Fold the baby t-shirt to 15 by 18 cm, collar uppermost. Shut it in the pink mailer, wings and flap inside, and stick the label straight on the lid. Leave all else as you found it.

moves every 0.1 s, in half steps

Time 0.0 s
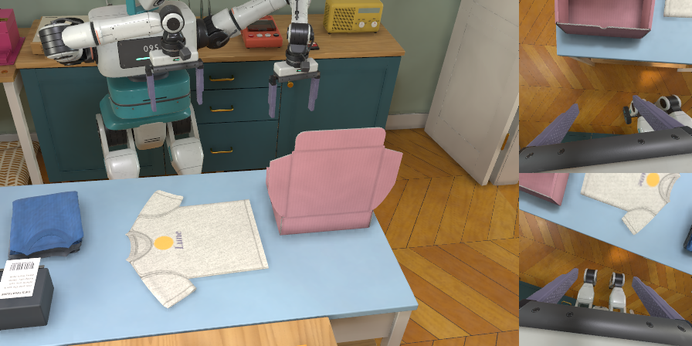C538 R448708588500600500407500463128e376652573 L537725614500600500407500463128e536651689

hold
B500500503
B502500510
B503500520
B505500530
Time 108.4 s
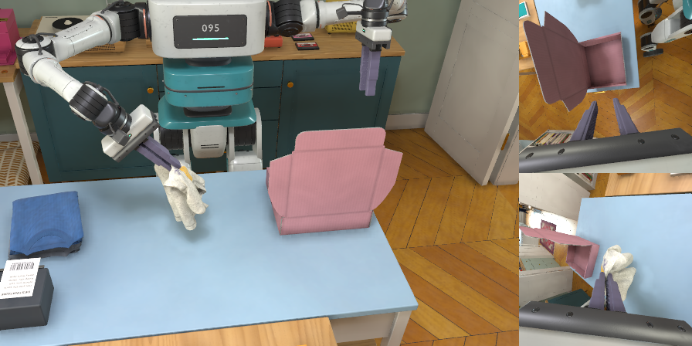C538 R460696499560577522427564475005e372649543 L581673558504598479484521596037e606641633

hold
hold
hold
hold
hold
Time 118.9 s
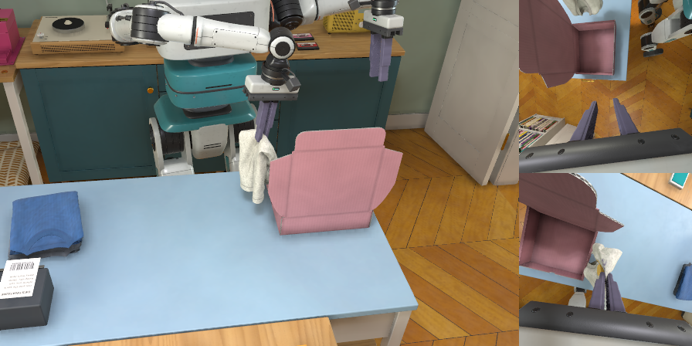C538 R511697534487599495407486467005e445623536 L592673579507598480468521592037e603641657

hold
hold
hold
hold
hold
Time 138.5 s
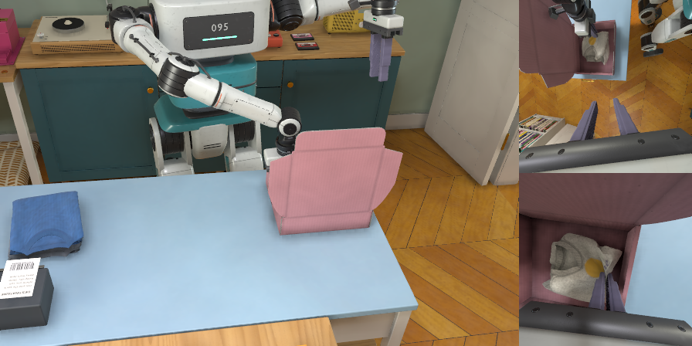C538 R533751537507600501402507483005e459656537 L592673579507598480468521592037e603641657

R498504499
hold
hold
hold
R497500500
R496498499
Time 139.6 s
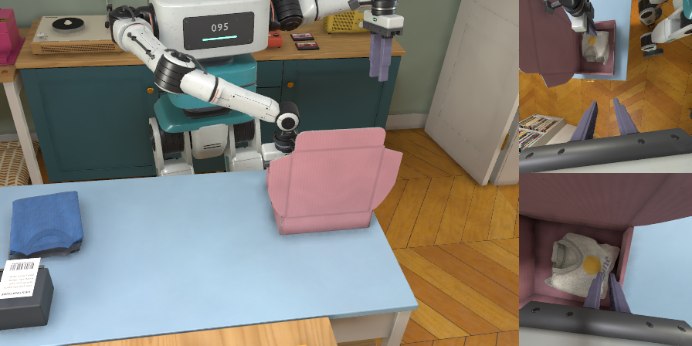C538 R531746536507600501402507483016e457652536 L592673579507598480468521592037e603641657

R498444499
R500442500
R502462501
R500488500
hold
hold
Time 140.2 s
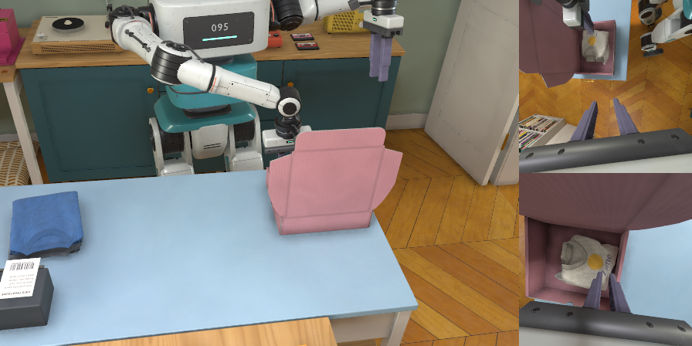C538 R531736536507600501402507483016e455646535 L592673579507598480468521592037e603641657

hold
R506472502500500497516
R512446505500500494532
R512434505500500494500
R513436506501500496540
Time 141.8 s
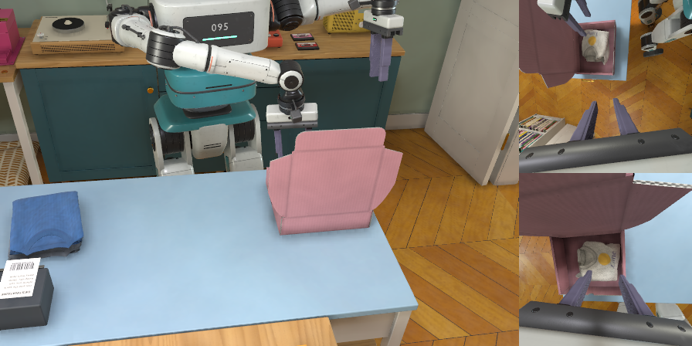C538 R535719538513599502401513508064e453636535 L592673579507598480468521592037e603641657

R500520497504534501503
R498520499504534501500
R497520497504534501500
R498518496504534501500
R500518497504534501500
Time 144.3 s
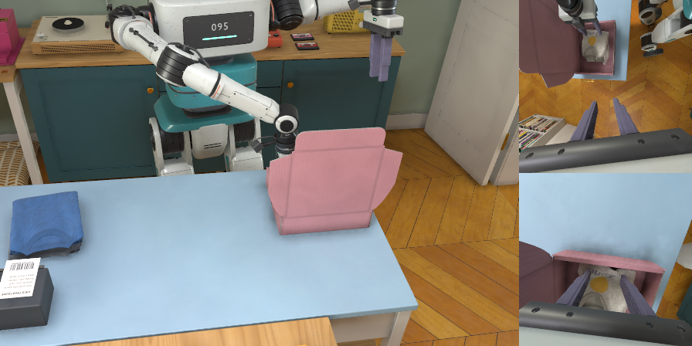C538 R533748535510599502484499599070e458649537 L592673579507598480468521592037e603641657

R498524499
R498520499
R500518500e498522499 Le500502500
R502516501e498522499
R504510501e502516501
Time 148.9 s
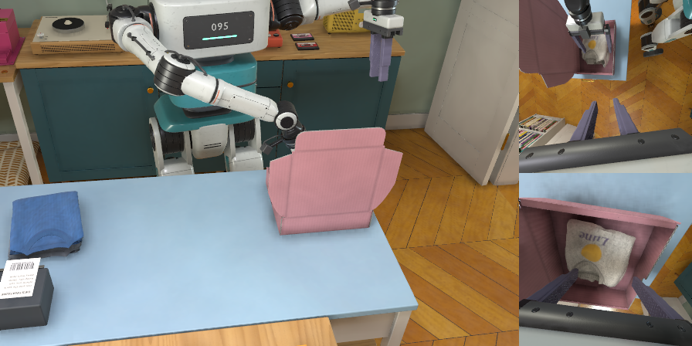C538 R555744546543590507484500599128e457653535 L592673579507598480468521592037e603641657

R510532504
R507526501
R504520501
R503518500
R503518500
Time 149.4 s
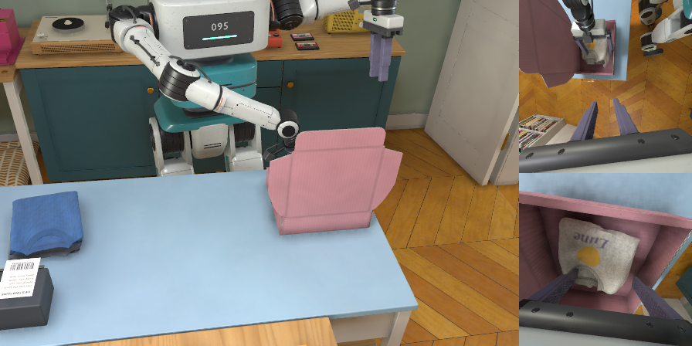C538 R556751546543590507484500599128e459659537 L592673579507598480468521592037e603641657

R503518500
R503516500
R503510500
hold
hold
R501502498501500498493
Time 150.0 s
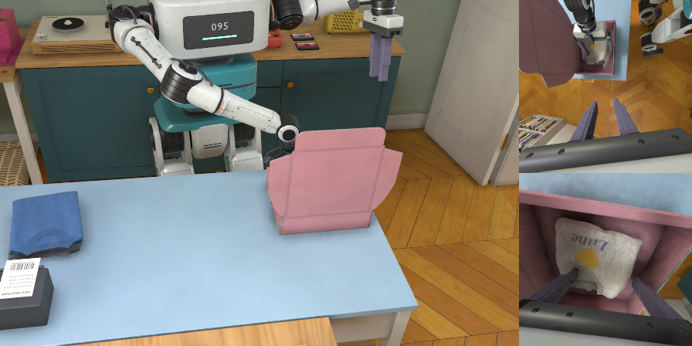C538 R557753546543590507484501599128e460661538 L592673579507598480468521592037e603641657

R501502496501500498485
R501500496
R501500493503500500478
R501502496
R500502494500498500490
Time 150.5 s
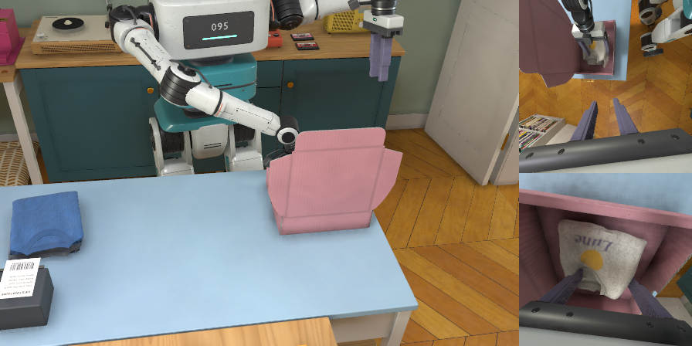C538 R557753545544590508483500599097e459662538 L592673579507598480468521592037e603641657

R501502493
R501502496
R500502497
R500502497
hold
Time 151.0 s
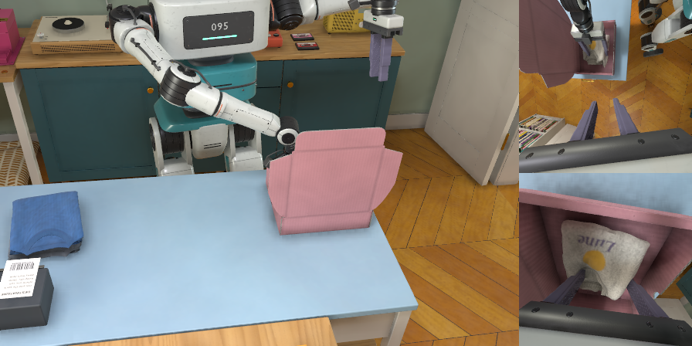C538 R558753544544590507483500599096e459662538 L592673579507598480468521592037e603641657

R500500500502502501505
R497494500
R496484499500500500507
R494472498
R492460501e486466488
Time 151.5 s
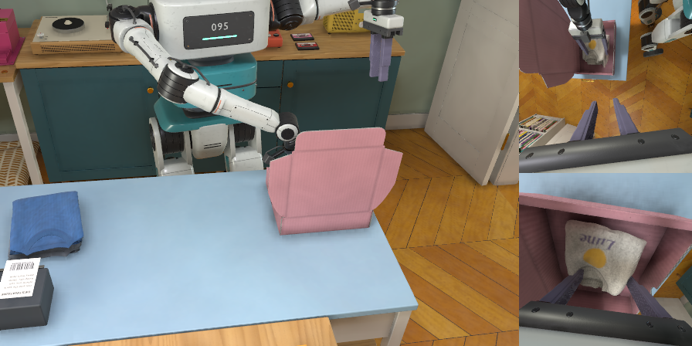C538 R556749543543590507483500599103e458660537 L592673579507598480468521592037e603641657

R486446498e483452485
R481438497
R489458498
R496486502
hold
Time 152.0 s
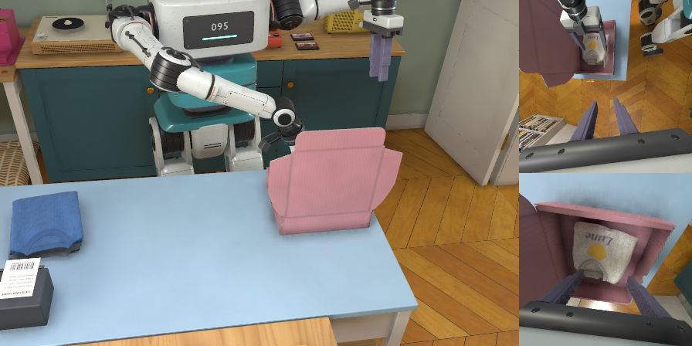C538 R553739543543590507483500599103e454650534 L592673579507598480468521592037e603641657

hold
R484486494499500507496
R468470488498500514493
R462462485497500519500
R462462485497500519497
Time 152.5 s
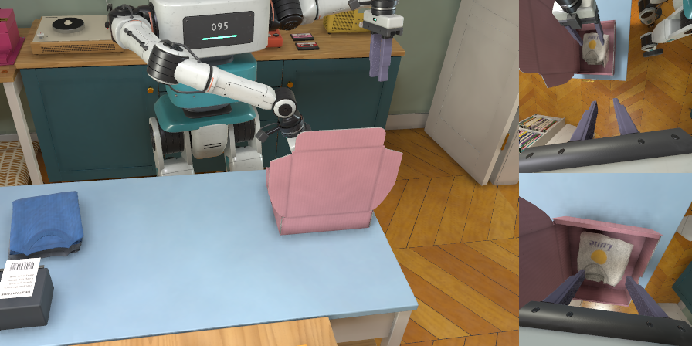C538 R547732541534594506483500599093e453645534 L592673579507598480468521592037e603641657

R464462487497500519500
R462464485497500519497
R462464485497500519500
R467466487497500519500
R480478493
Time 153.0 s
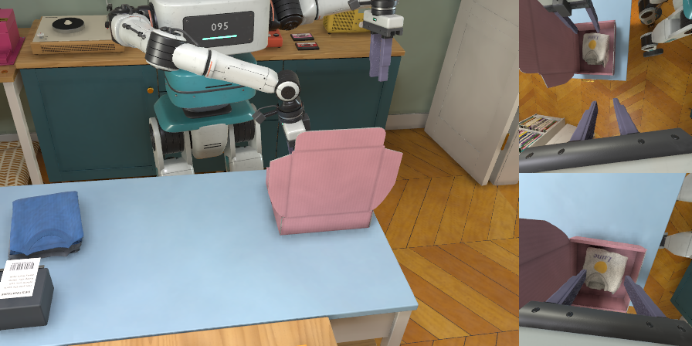C538 R538723537518598503483500599090e453637535 L592673579507598480468521592037e603641657

hold
R498500499
hold
hold
hold
R483474495500500500487 L502502480503502500500
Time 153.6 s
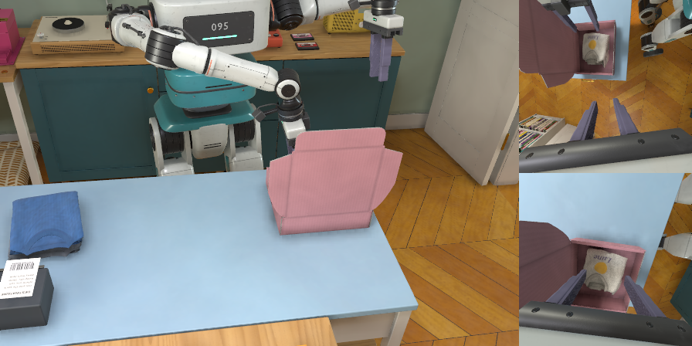C538 R537722537518598503483500599090e453636535 L592673579507598480468521592037e603641657

R467448489500500500474 L506502460506504502500
R462436485 L505502451507506504500
R461438490501500498465 L505502451506506502500
R463438491 L507502453504506501500
R462438488501500498487 L505502451504506501500
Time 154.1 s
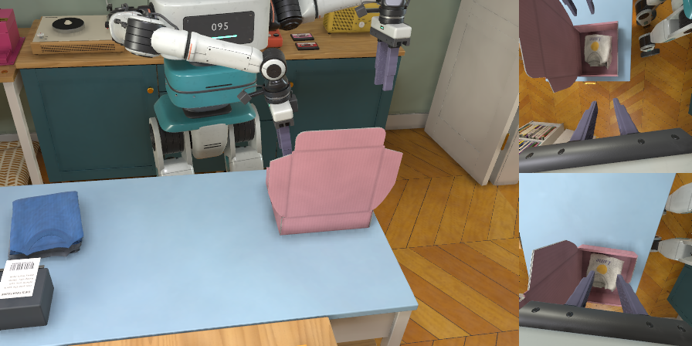C538 R527706534519598503484500599052e440627532 L593673567504599486472515595037e603632646

R462438488 L505502451506506502500
R464440487 L505502451506504502500
R477452480 L505506449503502500500
R493464472500500500495 L505510446501502498496e487480454
R499472467e499492504 L505512443e486482456
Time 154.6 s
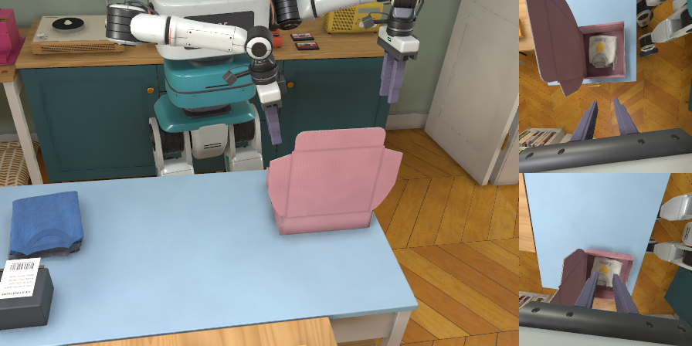C538 R520692529520598503484500599034e432621532 L595675553502600490475510596037e601626632

R499472467500500500497e502490504 L502510443498500499493e487486454
R498470469 L502510443
R498472469 L502510443497500500497
R499472467 L503512442
R499474467 L502512443500500500500
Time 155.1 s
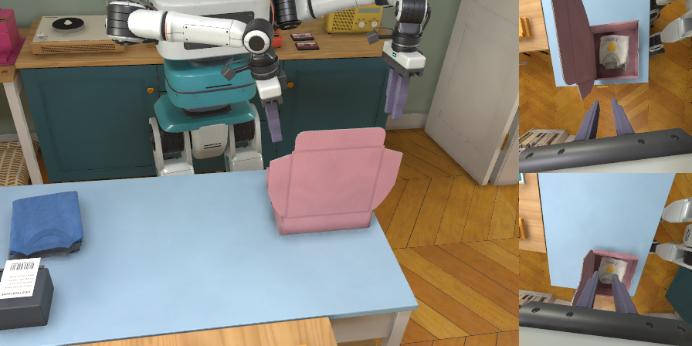C538 R520684520520598503484500599031e433620532 L595678537502599490475510596029e597624618

R501486469500500503500 L503512452503502500500
R502502470499500507497 L502514462504504501500
R504510471498500509500 L502516464505506504500
R504508471498500509500 L502516464505506504500
R502508470498500509500 L502516464505506504500
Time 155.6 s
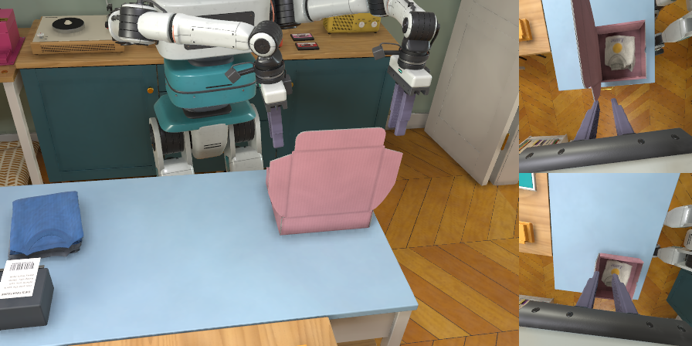C538 R520684512514599503483499599031e439622534 L596682526499600494479505598029e591625604

R501510469498500509500 L502514464506506502500
R502508470498500506500 L503514463506506502500
R503506473498500506500 L504514466504504501500
R502504483 L502510480503502500500
L501502493500502500500
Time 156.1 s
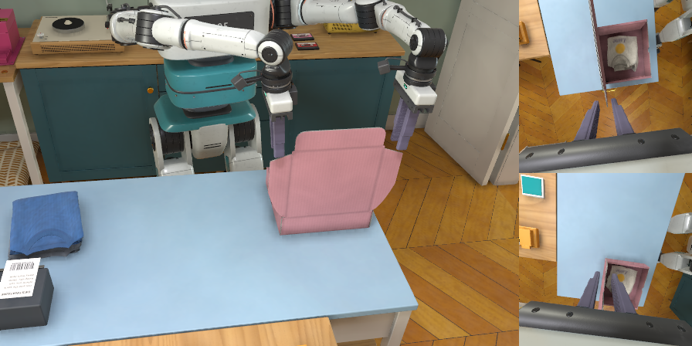C538 R521686505508600502483500599028e448625536 L596685517497600500483500599029e582629590

hold
hold
R500514500 L499516502e505498507
R502530501 L497532503
R502538501 L499538504
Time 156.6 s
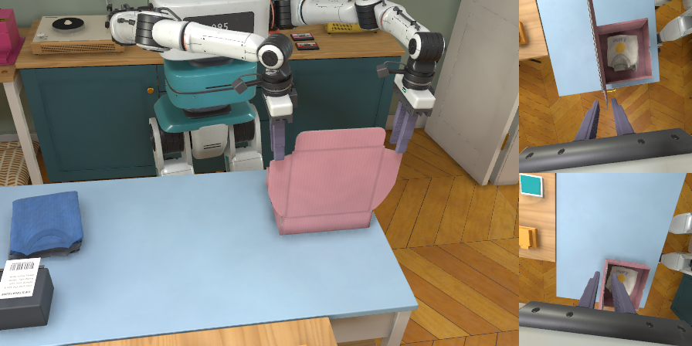C538 R521689505508600502483500599028e447627535 L596689518497600499484500599029e583630591

R500538500500500500497 L502538501500498500497
R500538500500500500497 L500538500
R500532500 L498534499
R500528500500500500492 L500528500500500500491
R500522500 L502522501
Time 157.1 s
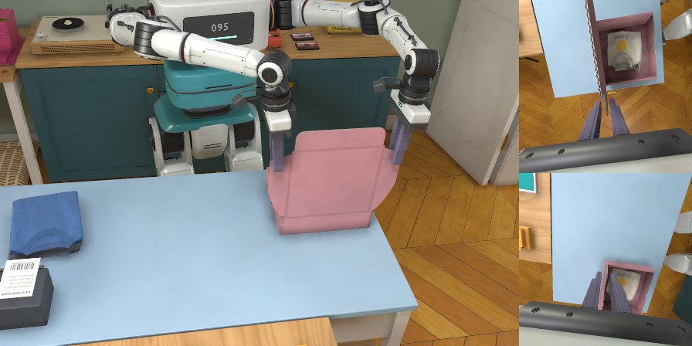C538 R521698505508600502483500599020e446630533 L596698518497600499483500599020e585634592

R500512500 L502512501
R500504500 L500504500
hold
R500500500500500500488 L498500499500500500488
L500500500
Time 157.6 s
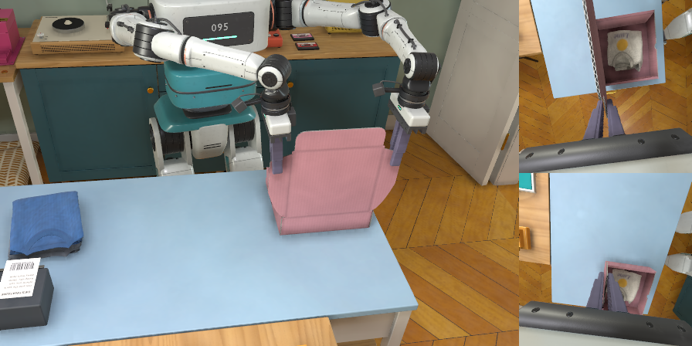C538 R521700505508600501483500599005e446631533 L596700518497600499483500599005e585634592

hold
hold
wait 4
R499500504498512499500 L499500504500488500500
R498500509498526499500 L498500509500478500500
R498500511498530499500 L496500510500472500500
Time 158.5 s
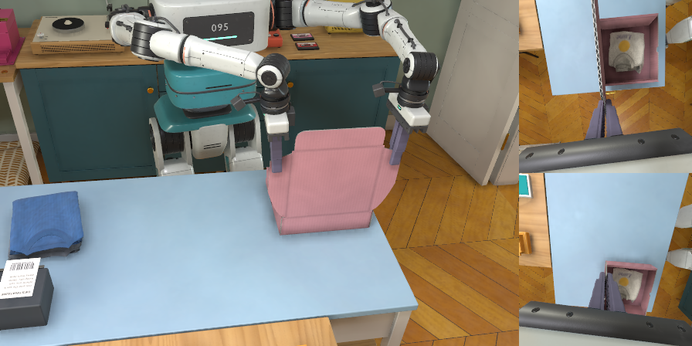C538 R521700506509600500493501600005e445630533 L596700519497600499475500597005e587634594

R501500511498530499500e495482503 L496500510498470499500e511486518
R501500511500530500500 L496500510497470500500
R501500511500528500500 L495498509499472502500
R501500511498528499500 L495498509500472500500
R502500510498530499500 L493500508499470502500
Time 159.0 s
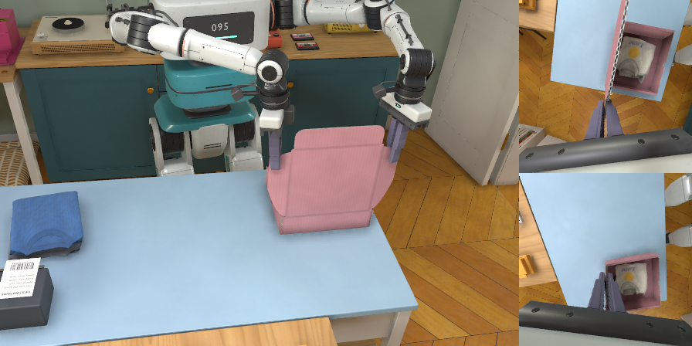C538 R521700509509600496520502598006e443626533 L595700521498600497449502586007e589632598

R504500511498530499500 L492500509499470502500
R506500511498530499500 L492500509499472502500
R506500511498530499500 L491500508499472502500
R506500511498530499500 L489500506499470502500
R508500509498530499500 L488500505499470502500e502488510
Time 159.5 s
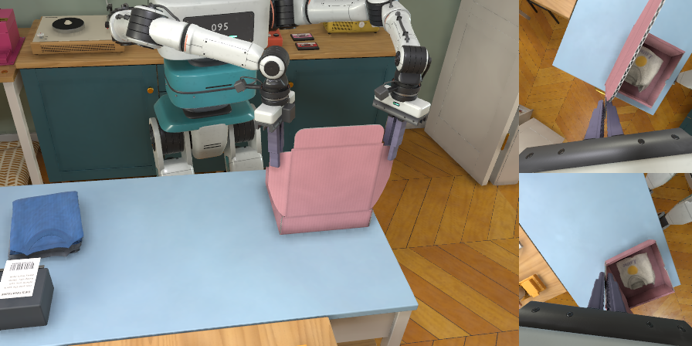C538 R521700512508599493546503589007e443623535 L594700524499600495428503569007e592631603

R508500509500530497500 L488500505500470503500
R509500511500528497500 L486500507500470503500
R509500511498528499500 L488500505499472502500
R511500509498530499500 L488500505499472502500
R509500508500530497500 L488500505499470502500
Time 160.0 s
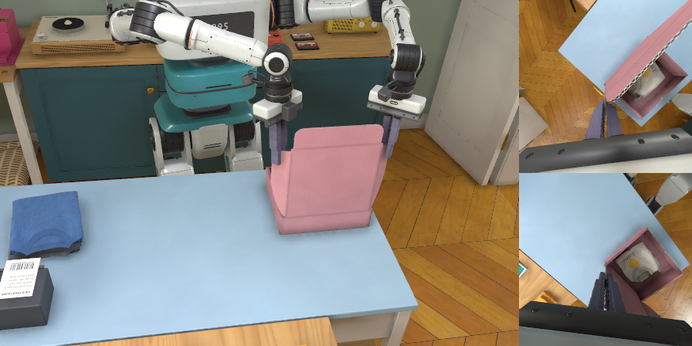C538 R522700514506599490569503572006e445621537 L592700526500600493412503546006e593629605

R510500506498528496500 L486500504497470503500
R510500506497528497500 L486500504497472503500
R509500508498530499500 L487500502499472502500
R510500506500528497500 L489500501499474502500e497490503
R507500504500516497500 L492500501499484502500
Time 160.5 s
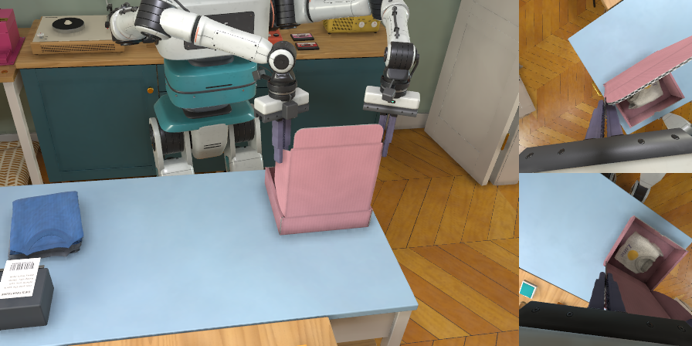C538 R524700516505599487586502551006e448619539 L589700527501600492402503521006e594628607

R504500501500506500500
hold
hold
R507500504500510497500 L490500499500488503500
R512500508500520497500 L486500501500476503500
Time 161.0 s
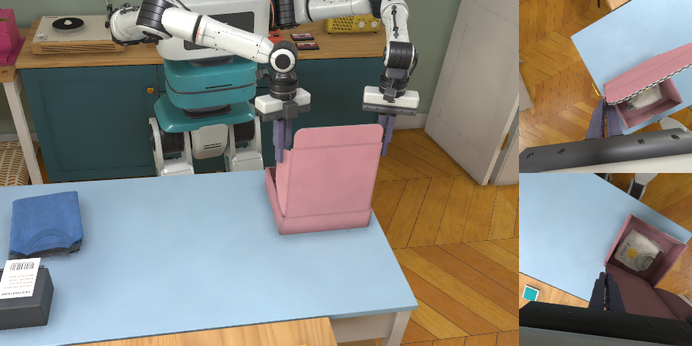C538 R525700516505599487589502546006e449619539 L589700527500600491401502514006e594628608

R513500509500526497500 L486500501499474502500
R513500506500528497500e518492516 L487500499499474502500
R512500505498526499500 L487500499497472503500
R510500504498526499500 L487500499497472503500
R510500504498528496500 L489500501499474502500
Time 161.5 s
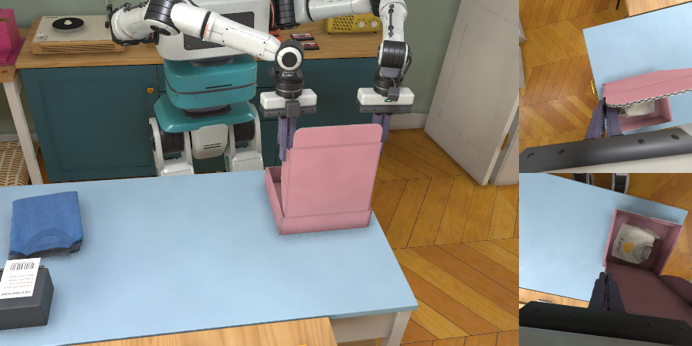C538 R527700518503599485597501522005e453618543 L586700527501599490401500488006e594627609

R510500504498528496500 L489500501499474502500e496490499
R510500504500526497500 L490500499499472502500e496490499
R510500504500526497500 L489500498497472503500e497492500
R510500504500528497500 L489500498497474503500
R510500504500528497500e513508503 L489500498497474503500
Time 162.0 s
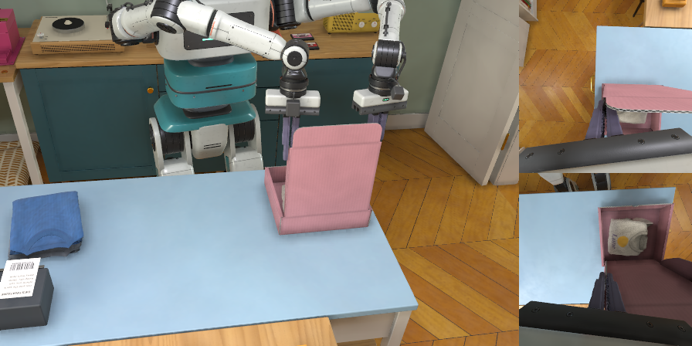C538 R529700518501599484600498496005e457618545 L584700528503599489407499463006e593625609

R511500502498526496500e510514498 L490500496499474504500
R511500502498526496500e510512501 L490500496500472503500
R511500502500528497500 L490500496499472502500
R510500501500528497500 L490500496497474503500
R510500501498526496500e511510502 L490502496497474503500
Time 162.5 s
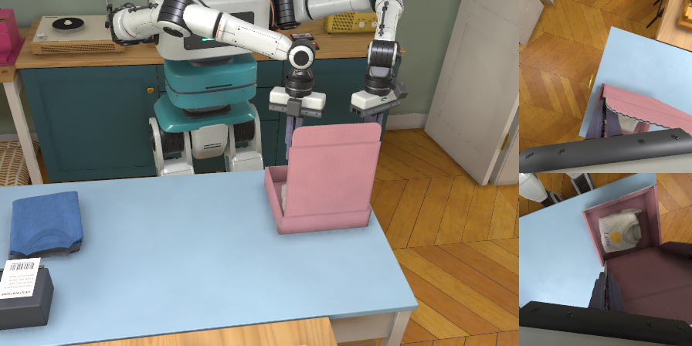C538 R531700519499598482595496470005e460620546 L582700527504599488420496441006e592624608

R511500499498526496500e507516498 L490502496497472503500
R511500499501528496500e508520497 L491500495499472504500e502510494
R511500499501526496500e507520495 L491500495499476504500e502514494
R507502498500516497500e505514497 L494502498499486502500
hold
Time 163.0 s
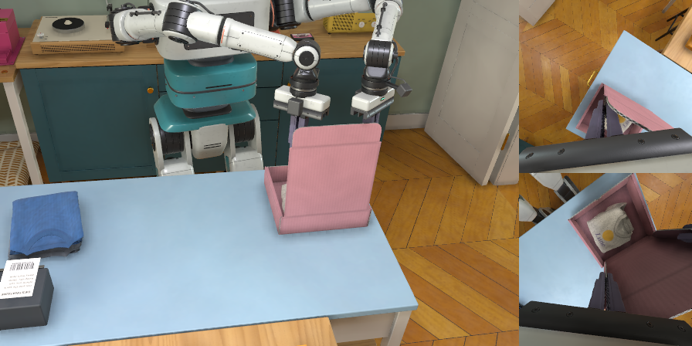C538 R533700518497598482586493450005e462624546 L580700526505599488435494424006e592624608

L497500497
L497500497500500503500
R502500501
hold
hold
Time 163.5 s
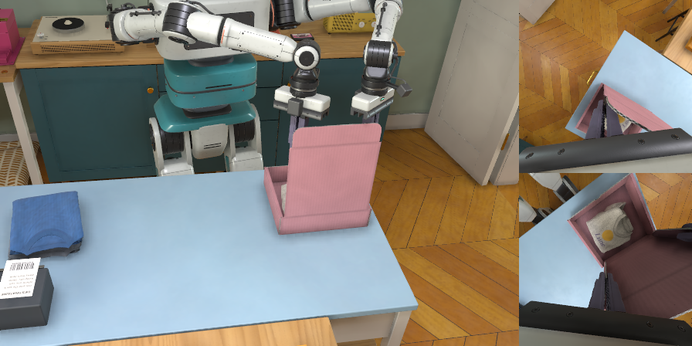C538 R533700518497598482586493450005e462625546 L580700526504599488435493424006e592625607

R496502505500490500500 L499502504498510499500
R492502509499482502500 L501502508497520497500
R491502508496478502500 L502502510497524497500
R493502505496476502507 L503502508497526497507
R493502505497474503500 L505502507500526497500
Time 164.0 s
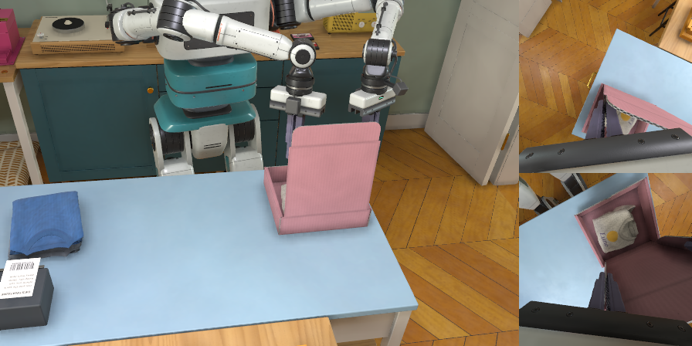C538 R531701520499598480593494464005e459622544 L581701528504599485423494436006e595626611

R493502505499474502514 L505502507500526497514
R492502506497472503500 L506502508498528496500
R492502506497472503505 L506502508498528496513
R492500506497472503500 L506502508498528496500
R492500503497474503500 L508502507498526496500
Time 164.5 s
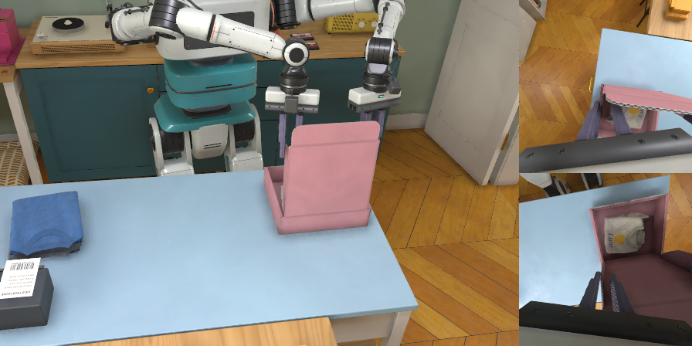C538 R529701522502597477599496490024e454620542 L582701530504598483409496458024e597628615

R493500502497478503500 L506502505497522497500e504500511
R495502503497484503500 L505502504498516499500
R497502503499490502500 L503500503498510499500
R500500500
hold
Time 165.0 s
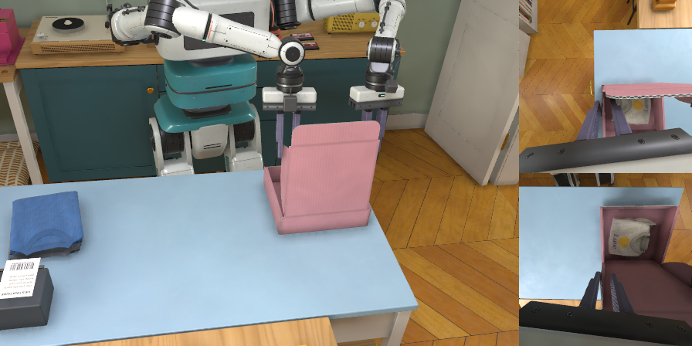C538 R528701522503597476600498504024e453620542 L583702531503598480404497471024e598628617

R500500500
hold
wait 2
R499500502508498499500 L497500503509500502500
R496500502518496500500 L498500506516500503500
R494500500523496501500 L496500505517500505500
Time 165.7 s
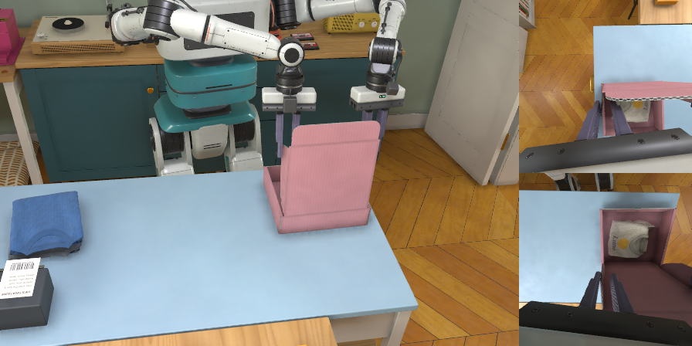C538 R528701522503598482600498505024e452621540 L583701532502599486404498471024e597628614

R496500502521496503500 L496500507517500505500
R497498503521494503500 L498498509517500505500
R497498503520494502500 L496498507514500505500
R497500500511498499500 L496498502509500502500
R499500502503500500500 L499500502
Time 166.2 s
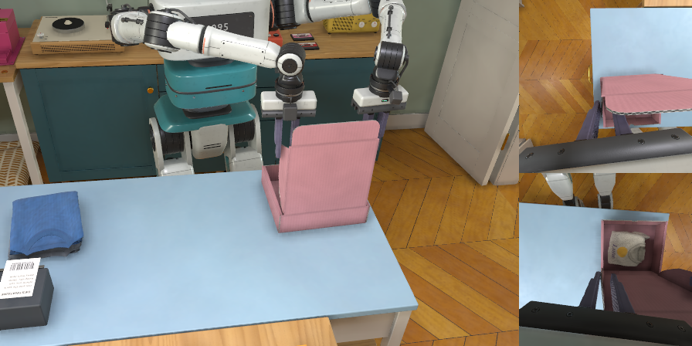C538 R527701523502600500600498508024e452627537 L582701533498600500404499470025e593627608

hold
R500500500500500500489 L500500500500500500489
L500500500
hold
hold
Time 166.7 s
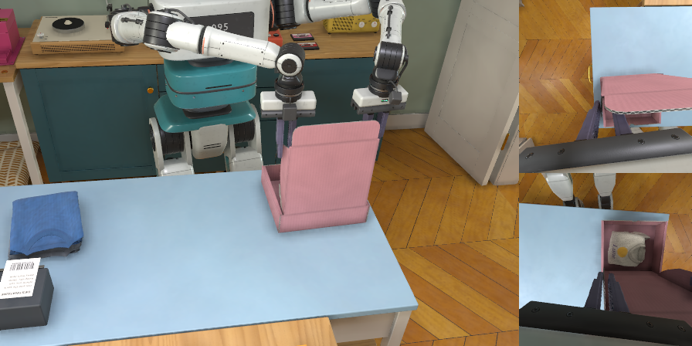C538 R526701523502600500600498508013e452627537 L582701533499600500404499471025e593627608

hold
hold
R500500500500500500487 L500500500500500500487
hold
hold
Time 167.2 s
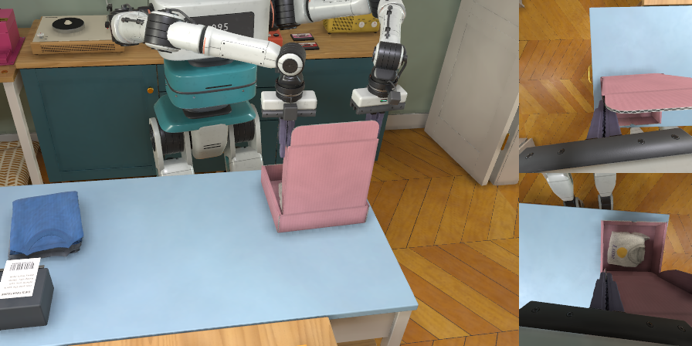C538 R527701523501600500600499509002e452627538 L582701533499600500404499471003e593627607

hold
hold
hold
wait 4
R499504504493502496500 L503502508493498502500
R495506512488504495500 L504506517487498502500
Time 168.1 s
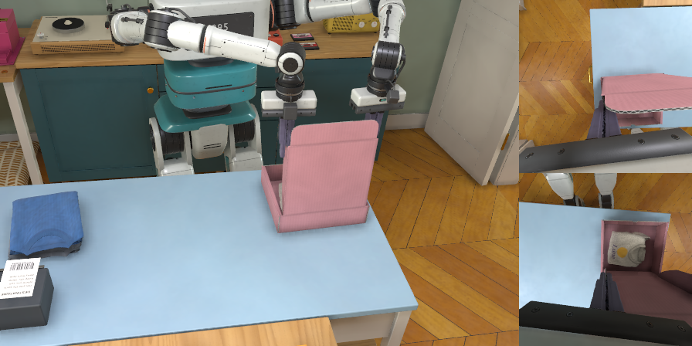C538 R527702524502600497600498509002e452626538 L582702534500600497404499472002e594627609

R494508516486504495500 L503506521485498502500
R494510516487502494500 L501508520486496501500
R492510515487502494500 L500510518486496501500
R492510515487504497500 L500510518486498501500e519508548
R495510514487504497500 L501510520486498501500e516508549
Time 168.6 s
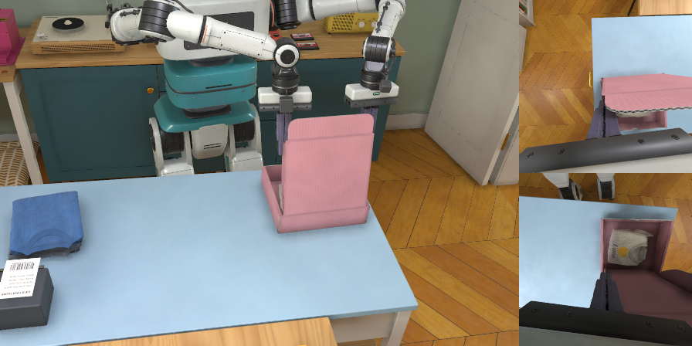C538 R526704529504599484600497509002e450621539 L581704539503599484404498472002e599629621

R494512516488502495500 L501512520485498502500
R494514516487502494500 L500512518486498501500
R494514516487502497500 L500514518487498502500
R494514516487502497500 L500514518486498504500
R492514515488502495500 L500516518487498502500
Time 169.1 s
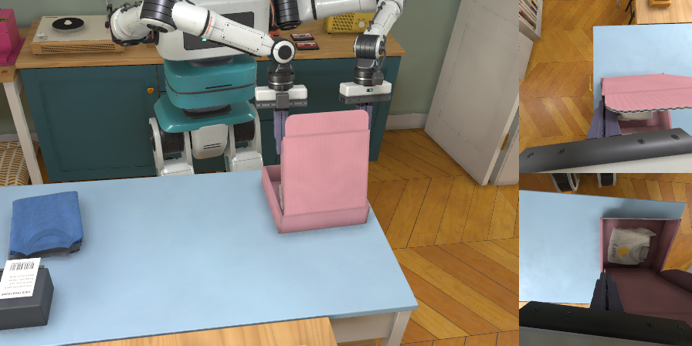C538 R525707533507595471599495509002e450616542 L580707544505595471404497472002e603633633

R492516515488502495500 L500516516487498502500e511532542
R494516513490502496500 L501516517487500502500e510538543
R495516514489502498500 L501518517487500502500
R494516513490502496500 L500518516489498504500
R493512508 L499514510493498505500
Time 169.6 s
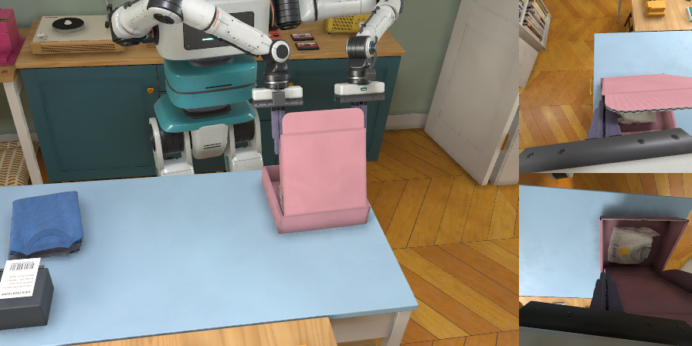C538 R524711537510591460599494510002e454613547 L579710548508591459404496472002e605640643

hold
L503506503
hold
R496504499503502500507 L503506503500500506507
R497504500e492520479
Re486548458
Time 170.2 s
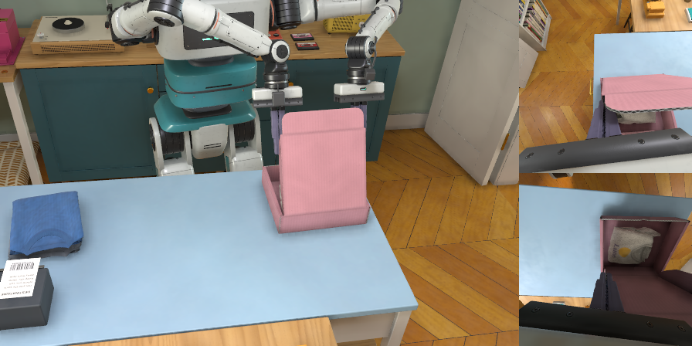C538 R524711538509591459599494510002e454614546 L579710548507591459404495472003e605641644

Re481564449
Re483572453
Re482574457
Re486578464
Re487580470
